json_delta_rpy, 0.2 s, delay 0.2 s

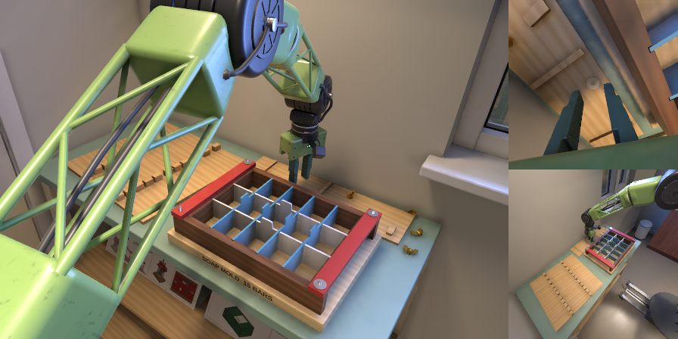R 1064 39 51, -1 0 -100, -88 47 1, 31. Base. Camera 257 -230 632, 75 37 -55, 46 -89 3

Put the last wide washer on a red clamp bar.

{"arm": {"rotation": {"roll": -0.1, "pitch": 0.0, "yaw": -0.2}}}
